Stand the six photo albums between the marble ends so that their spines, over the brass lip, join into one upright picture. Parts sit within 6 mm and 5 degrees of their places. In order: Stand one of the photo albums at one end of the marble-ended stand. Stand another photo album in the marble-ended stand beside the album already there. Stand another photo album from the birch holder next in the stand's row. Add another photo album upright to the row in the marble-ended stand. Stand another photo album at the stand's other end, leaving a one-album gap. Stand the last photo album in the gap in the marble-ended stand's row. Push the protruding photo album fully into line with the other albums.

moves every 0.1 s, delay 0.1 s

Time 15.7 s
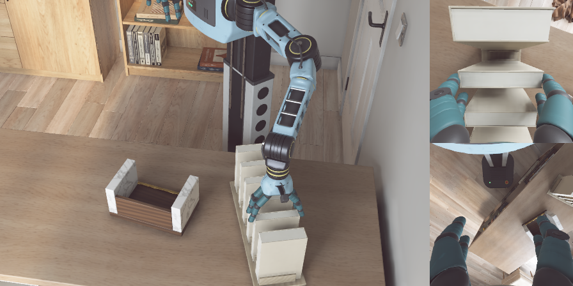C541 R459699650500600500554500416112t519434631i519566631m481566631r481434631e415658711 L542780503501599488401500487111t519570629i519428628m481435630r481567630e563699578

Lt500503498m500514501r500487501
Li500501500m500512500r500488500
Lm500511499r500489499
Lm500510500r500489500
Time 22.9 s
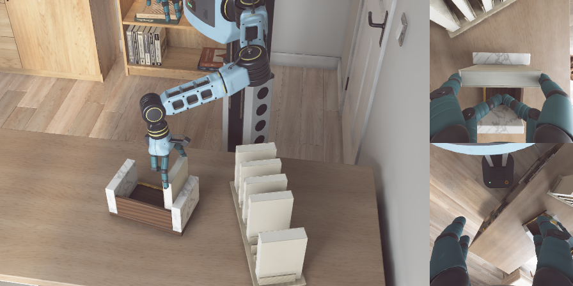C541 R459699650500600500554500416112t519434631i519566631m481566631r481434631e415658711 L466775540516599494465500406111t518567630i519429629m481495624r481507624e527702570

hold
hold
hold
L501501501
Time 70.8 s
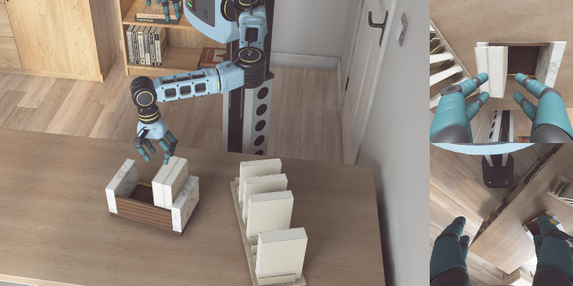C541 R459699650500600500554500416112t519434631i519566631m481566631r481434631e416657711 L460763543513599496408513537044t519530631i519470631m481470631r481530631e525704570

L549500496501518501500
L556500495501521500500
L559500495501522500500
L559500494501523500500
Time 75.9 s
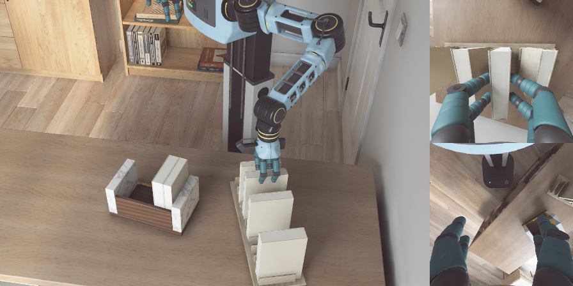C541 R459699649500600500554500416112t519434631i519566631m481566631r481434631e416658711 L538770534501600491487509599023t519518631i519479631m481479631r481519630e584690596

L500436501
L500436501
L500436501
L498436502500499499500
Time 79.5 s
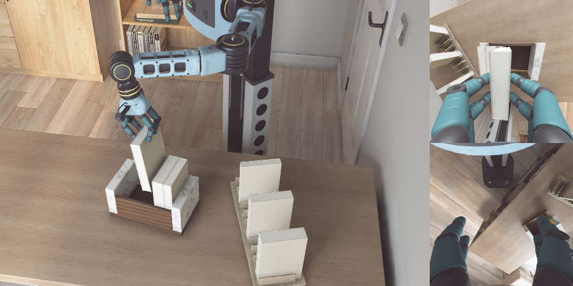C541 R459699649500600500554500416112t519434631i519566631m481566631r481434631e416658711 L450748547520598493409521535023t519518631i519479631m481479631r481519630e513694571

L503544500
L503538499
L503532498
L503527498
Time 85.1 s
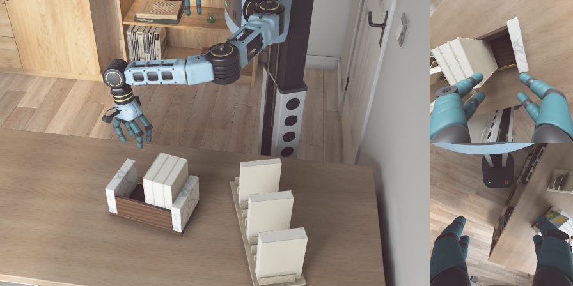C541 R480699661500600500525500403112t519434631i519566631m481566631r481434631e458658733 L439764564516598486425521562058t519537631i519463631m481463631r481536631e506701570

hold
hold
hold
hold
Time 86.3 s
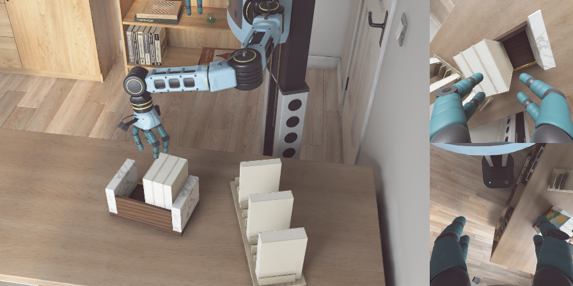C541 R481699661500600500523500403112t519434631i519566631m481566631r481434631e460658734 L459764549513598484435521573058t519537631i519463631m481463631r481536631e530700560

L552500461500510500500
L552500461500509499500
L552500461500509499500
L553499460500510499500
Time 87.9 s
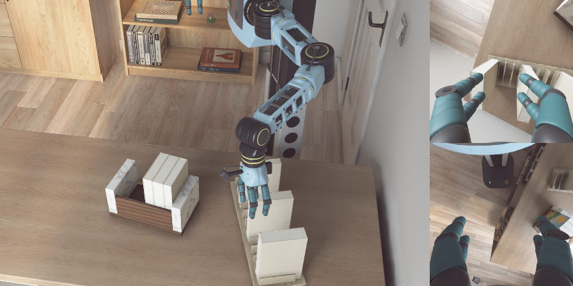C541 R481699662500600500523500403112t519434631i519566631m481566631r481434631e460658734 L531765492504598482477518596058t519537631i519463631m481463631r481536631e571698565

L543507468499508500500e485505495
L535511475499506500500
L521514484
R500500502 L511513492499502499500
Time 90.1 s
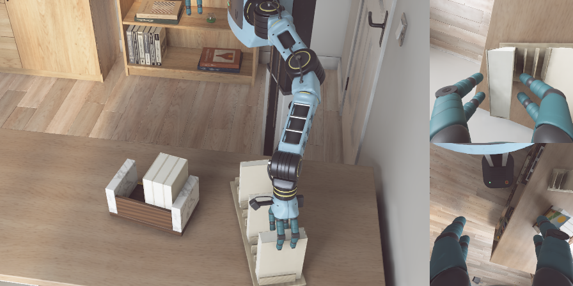C541 R481699661500600500523500403112t519434631i519566631m481566631r481434631e460658734 L545780480503598481487519597058t519537631i519463631m481463631r481536631e562701561

L500501502499501501500
hold
hold
L501498502500500500500
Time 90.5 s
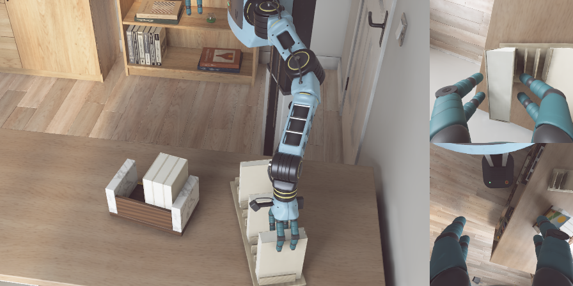C541 R481699662500600500523500403112t519434631i519566631m481566631r481434631e460658734 L545781480502598481487519597058t519537631i519463631m481463631r481536631e562701561

Lt500494500i500506500m500506500r500494500
Lt500488500i500512500m500512500r500488500
Lt500488500i500512500m500512500r500488500
Lt500488500i500512500m500512500r500488500
Lt500488500i500512500m500512500r500488500
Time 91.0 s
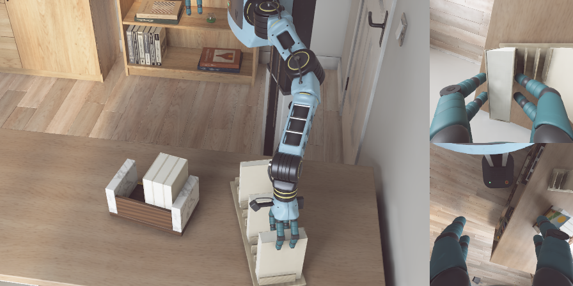C541 R481699662500600500523500403112t519434631i519566631m481566631r481434631e460658734 L545781480502598481487519597037t519526631i519472631m481473631r481527631e562701561

Lt500495498i500508498m500508498r500493498
Lt500486494i500523491m500523491r500479492
Lt500477489i500537482m500537482r500466483
Lt500475489i500538480m500538480r500463481
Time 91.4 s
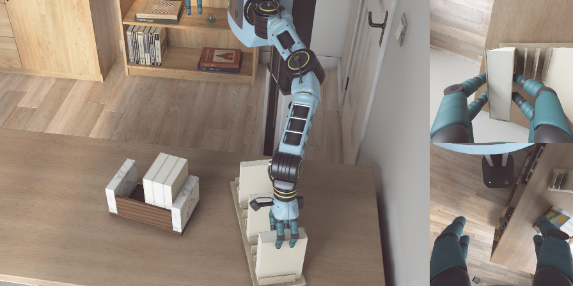C541 R481699662500600500523500403112t519434631i519566631m481566631r481434631e460658734 L545781480502598481487519597034t519524631i519474631m481475631r481525631e562701561

Li500537481m500537481r500464482
hold
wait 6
L501491502
L501483502
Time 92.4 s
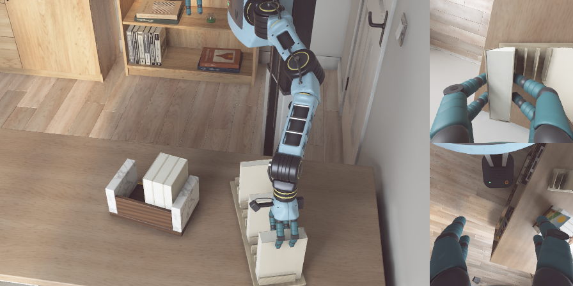C541 R481699661500600500523500403112t519434631i519566631m481566631r481434631e460658734 L545781480502598481487519597033t519524630i519475631m481475631r481524631e562701561

L500471503
L501460503
L501448504
L501441503
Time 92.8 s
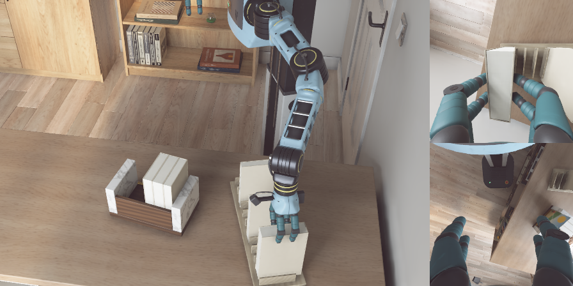C541 R481699661500600500523500403112t519434631i519566631m481566631r481434631e460658735 L545771480502598481488519597033t519524630i519475631m481475631r481524631e568698563

L501438503e507495502
L501438502e501496500
L501438502e496497498
L500439503
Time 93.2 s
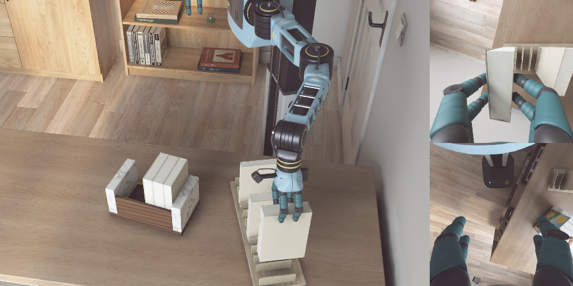C541 R481699661500600500523500403112t519434631i519566631m481566631r481434631e460658734 L545750481502598481488519597033t519524630i519475631m481475631r481524631e570696564

L495442507500497500500
L488448512500493499500
L474462520499489499500
L462477528499486499500
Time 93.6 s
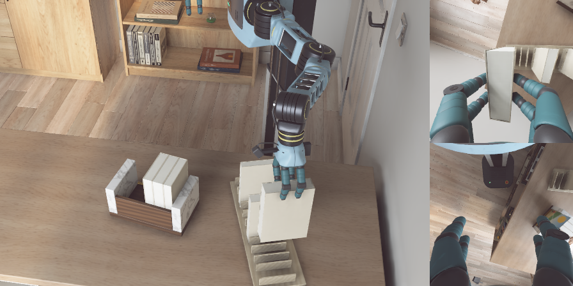C541 R481699661500600500523500403112t519434631i519566631m481566631r481434631e460658734 L543731483503598481483519597032t519524630i519475631m481475631r481524631e568694563

L454489533499485499500
L451496536499485499500
L450498536499485499500
L450499537499486499500
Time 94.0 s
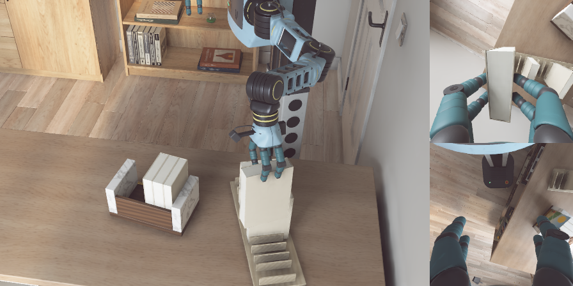C541 R481699661500600500523500403112t519434631i519566631m481566631r481434631e460658734 L528728493508598480466522592033t519524630i519475631m481475631r481524631e568694563

L449498537500486500500
L449499537500486500500
L449499537500486500500
L449498537499486499500
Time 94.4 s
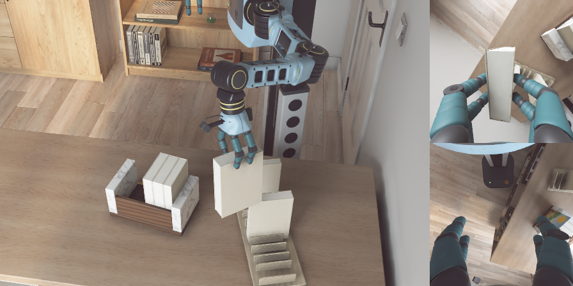C541 R481699661500600500523500403112t519434631i519566631m481566631r481434631e460658734 L510728505512597480451523584033t519524630i519475631m481475631r481524631e561695561

L450498537499486499500
L450498536499486499500
L451498536499486499500
L451497536499486500500e456500499
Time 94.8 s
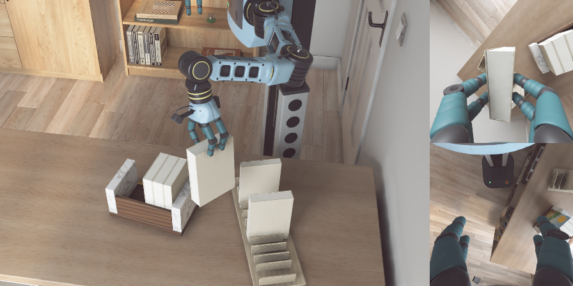C541 R481699661500600500523500403112t519434631i519566631m481566631r481434631e460658734 L492728516517597482438525574033t519524630i519475631m481475631r481524631e548696559

Re500498498 L451497536499486500500e456497501
L451497536499486500500e454493504
Re501500498 L451497536499486499500e453491506
L451497535499486499500e453489511
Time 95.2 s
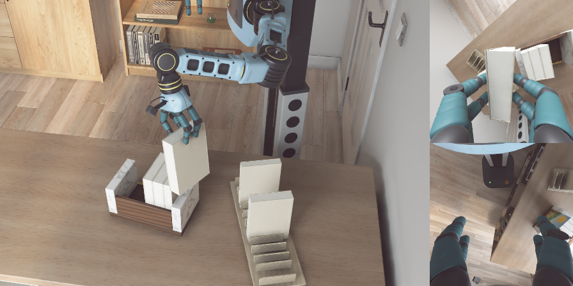C541 R481699661500600500523500403112t519434631i519566631m481566631r481434631e460657734 L475728528521597484426526562033t519524630i519475631m481475631r481524631e532694560

L451497535498486499500e450489514
L452496535498486500500e449489517
L453496535498487500500t500476491m500537481e449490521
L455498534499487500500e450493526
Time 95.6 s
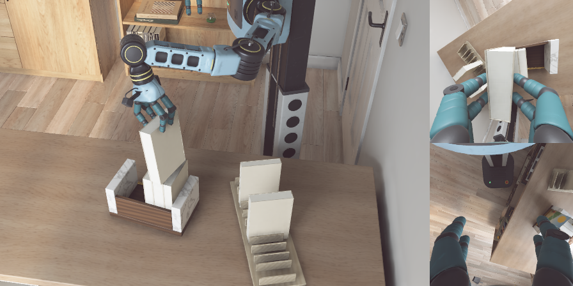C541 R480699661500600500523500403112t519434631i519566631m481566631r481434631e460657734 L460728538524596486418528550033t519524630i519475631m481475631r481524631e519691563

L460498531499489500500e455492527
L467497526499491500500e462490527
L478496518499494500500
L488497512499496500500
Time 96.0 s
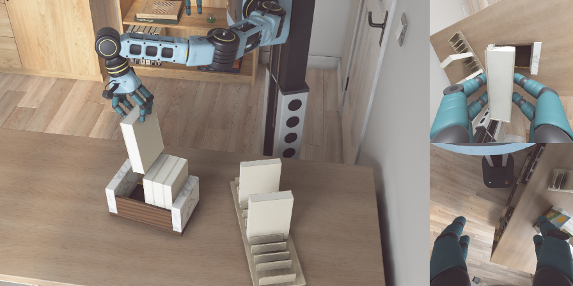C541 R480699661500600500523500403112t519434631i519566631m481566631r481434631e461658734 L443728550527596490412529536033t519524630i519475631m481475631r481524631e502688574

L495497507
hold
hold
hold
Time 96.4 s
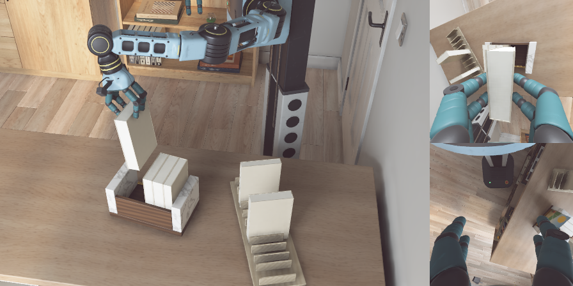C541 R481699661500600500523500403112t519434631i519566631m481566631r481434631e461658734 L441728551527596490411529534033t519524630i519475631m481475631r481524631e500687575

hold
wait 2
L503497502
hold
hold
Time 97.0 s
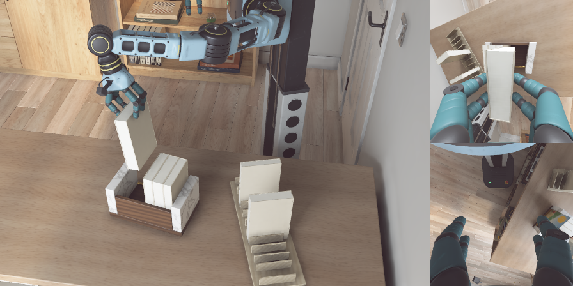C541 R481699661500600500523500403112t519434631i519566631m481566631r481434631e461658734 L441728551527596490411529534033t519524630i519475631m481475631r481524631e500687575

hold
hold
L503507500
L504518498500499500500
L504533498
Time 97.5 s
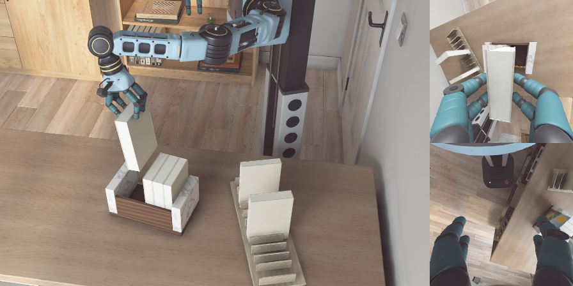C541 R480699662500600500523500403112t519434631i519566631m481566631r481434631e461658734 L442731551527596490411529534033t519524630i519475631m481475631r481524631e501689574

L503543500
L503551501
L503555502500500501500
L503553501
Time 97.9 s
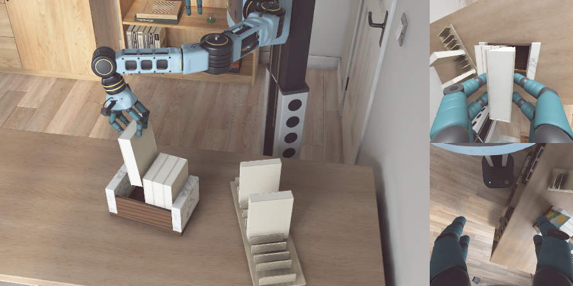C541 R480699661500600500523500403112t519434631i519566631m481566631r481434631e461658734 L442749550527596490410529533033t519524630i519475631m481475631r481524631e502696572

L503549501
L503542499
L503537498
L503531498
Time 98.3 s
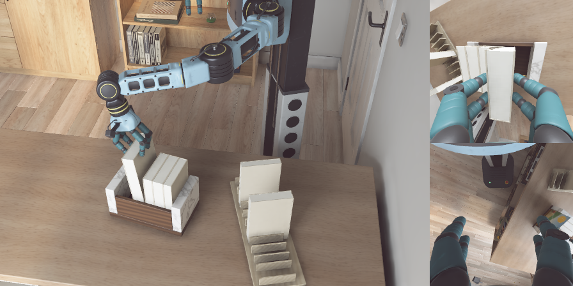C541 R481699661500600500523500403112t519434631i519566631m481566631r481434631e461658734 L443765549527596490410529533033t519524630i519475631m481475631r481524631e502703573

L503526498
L504521499
L505517500
L504513500
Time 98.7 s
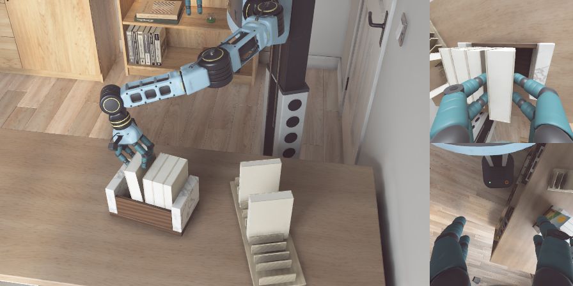C541 R480699662500600500523500403112t519434631i519566631m481566631r481434631e461658734 L443775548527596491410528534033t519524630i519475631m481475631r481524631e502706573

L503510500
L502505500
L502501501
hold
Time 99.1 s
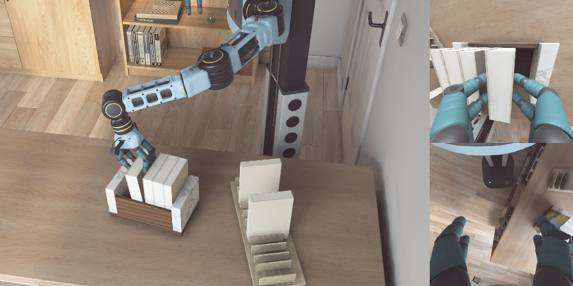C541 R481699662500600500523500403112t519434631i519566631m481566631r481434631e461658734 L444777548526596491410528534033t519524630i519475631m481475631r481524631e502708574

hold
L501500500
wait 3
L501498501500500500500
hold
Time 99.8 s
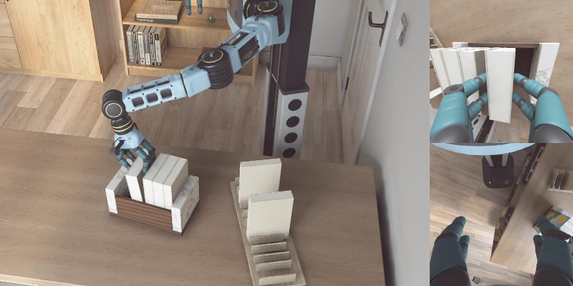C541 R481699662500600500523500403112t519434631i519566631m481566631r481434631e461658734 L444777548526596491410528534033t519524630i519475631m481475631r481524631e502708574

hold
hold
L501500501t500486496i500524491m500524491r500476491
L501501501499500499500t500498499i500504499m500504499r500496499
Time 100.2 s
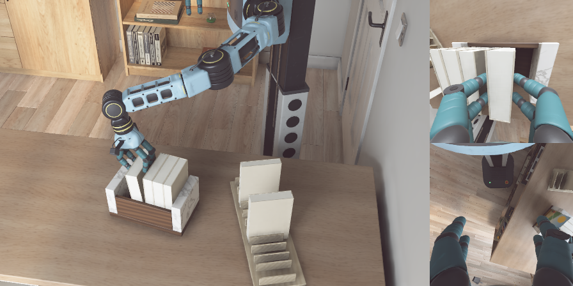C541 R481699662500600500523500403112t519434631i519566631m481566631r481434631e461658734 L444777548526596491410527534033t519524630i519475631m481475631r481524631e502708574

Lt500502500i500498500m500498500r500502500
Lt500503500i500497500m500497500r500504500
L501501500
Lt500502500
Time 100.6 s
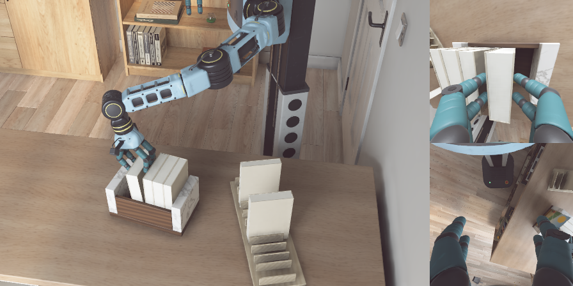C541 R481699661500600500523500403112t519434631i519566631m481566631r481434631e461658734 L444778548527596491410528534039t518527630i519472631m481472631r481528631e501708574

Lt500501500i500499500
hold
L501497502i500499500
L500497502
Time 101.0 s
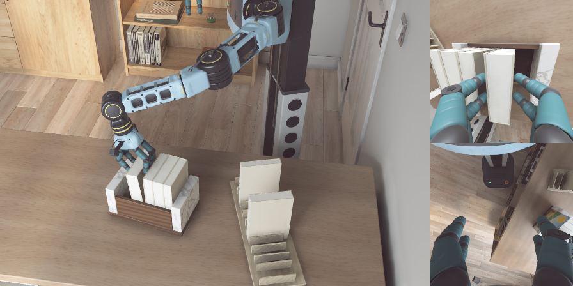C541 R481699662500600500523500403112t519434631i519566631m481566631r481434631e461658734 L443778548527596490410528534040t518528630i519471631m481471631r481529631e501708574

L500496502
L500496502
L501494502
L501492502
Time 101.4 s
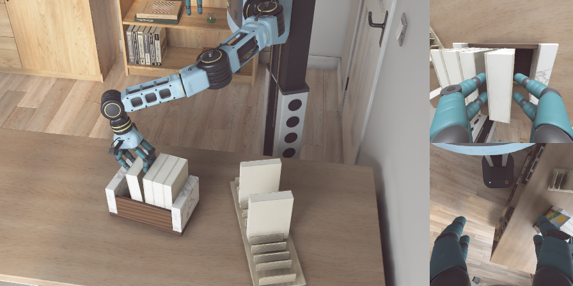C541 R481699661500600500523500403112t519434631i519566631m481566631r481434631e461658734 L443777548527596490410528534041t518528630i519471631m481471631r481529631e501708575

L501487502t500504500i500496500m500495500r500504500
L501479502t500505500r500505500
L506473500500501500500
L517471496501504500500i500498500
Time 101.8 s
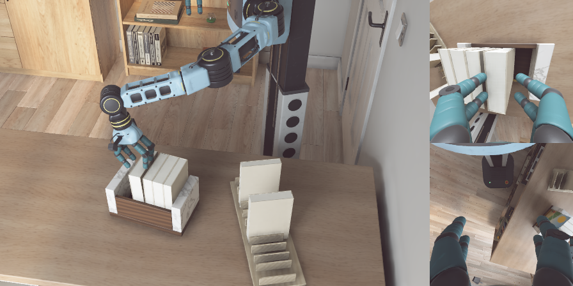C541 R481699662500600500523500403112t519434631i519566631m481566631r481434631e461658734 L443771548527596490410528534048t518532630i519468631m481467631r481532631e502705573

L531475492502508501500t500501501
L546483487503514502500
L557491483504518503500
L563496481505519503500
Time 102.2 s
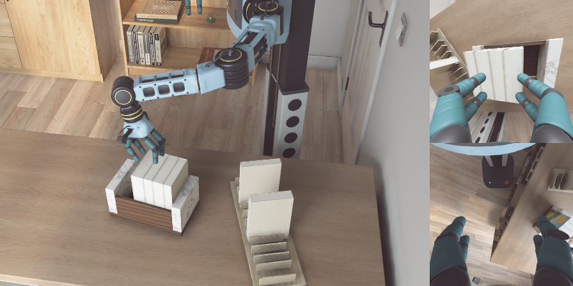C541 R481699662500600500523500403112t519434631i519566631m481566631r481434631e461658734 L454765545523597489414526545050t518533631i519467631m481467631r481533631e513702566

L565498480505520503500
L565498480505520503500
L565499480505520502500
L565499480505520502500
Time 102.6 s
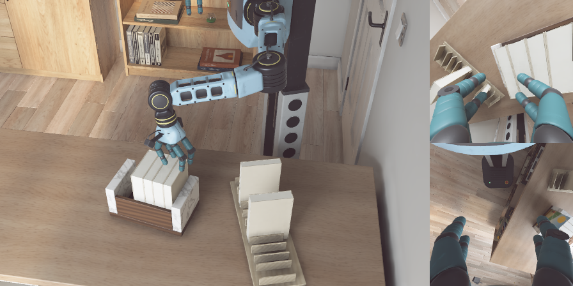C541 R481699661500600500523500403112t519434631i519566631m481566631r481434631e461658734 L475764537516598489427519565050t518533631i519467631m481467631r481533631e538700559

L565499480505520503500
L565498480505519503500
L565498480505519503500
L564498480505519503500e550497517
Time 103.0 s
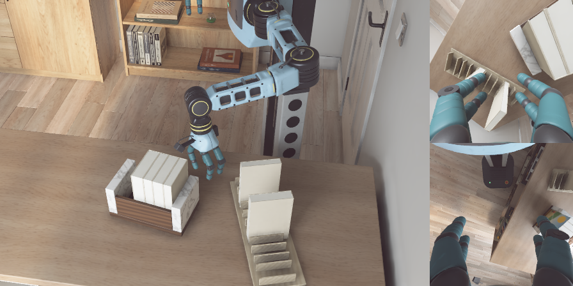C541 R481699661500600500523500403112t519434631i519566631m481566631r481434631e460658734 L498764530510599492444513582050t518533631i519467631m481467631r481533631e560698561

L564499480504520503500
L564499480504520503500
L563499480504520503500
L560500481504520503500e528500518
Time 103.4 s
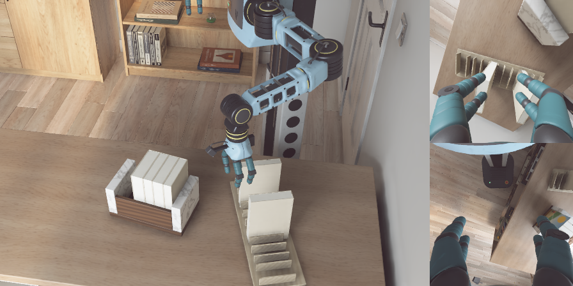C541 R481699662500600500523500403112t519434631i519566631m481566631r481434631e460658734 L522764521504600496467505594050t518533631i519467631m481467631r481533631e580696570

L554503483504519502500e521502515
L545508487503514502500
L533513491502509501500
L519514495
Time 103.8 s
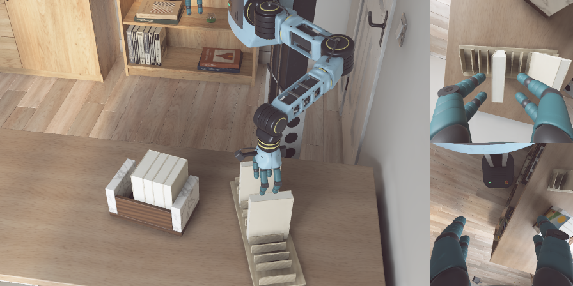C541 R481699662500600500523500403112t519434631i519566631m481566631r481434631e460658734 L539766516500600500485500599050t518533631i519467631m481467631r481533631e587696574

L509512498
L503507500
hold
hold
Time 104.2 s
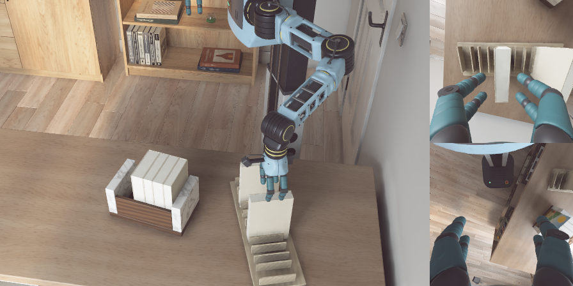C541 R480699662500600500523500403112t519434631i519566631m481566631r481434631e460658734 L541770515501600500487500599050t518533631i519467631m481467631r481533631e587697574

hold
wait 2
L500499500
hold
hold
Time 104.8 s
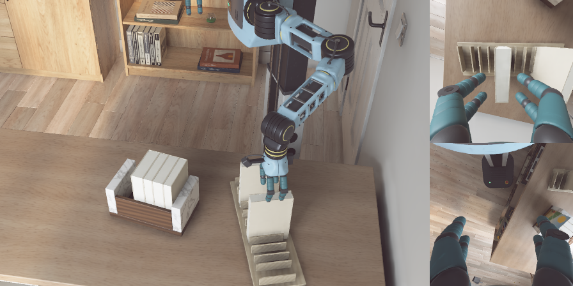C541 R481699662500600500523500403112t519434631i519566631m481566631r481434631e460658734 L541770515501600500486500599050t518533631i519467631m481467631r481533631e586697574

L500499501
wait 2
L500507504
L500515505500501501500
L500521505
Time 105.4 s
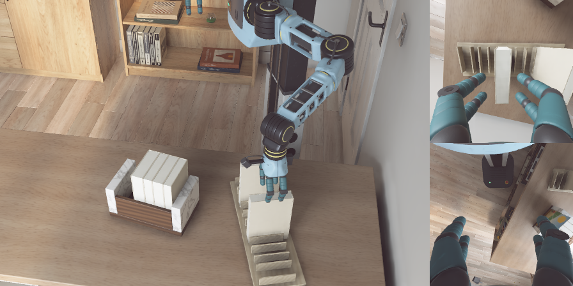C541 R481699662500600500523500403112t519434631i519566631m481566631r481434631e460658734 L540772515501600500487500599050t518533631i519467631m481467631r481533631e586697574

L501521503
L501517502
L501511501
hold
